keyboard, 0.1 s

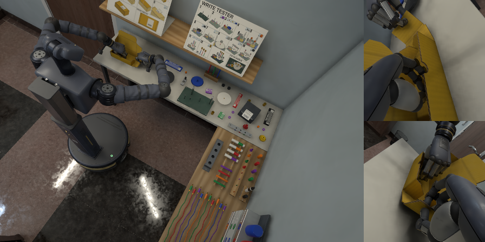R -144 1475 1153, -22 94 25, -85 -31 43, 0, tips 18 38 103, 20 54 103, 6 45 62, -10 43 56, -22 42 51. L -295 1506 1235, 14 96 24, -96 7 28, 5, tips 17 -45 119, 23 -73 125, 6 -58 122, -10 -41 63, -21 -39 57. Base. Camera 2324, 11 90 41, 99 -12 0

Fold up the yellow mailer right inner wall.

R> thumb 0 2 0 index 0 -1 0 L> x5 thumb -1 3 2 middle 0 -1 2 ring 0 0 -1
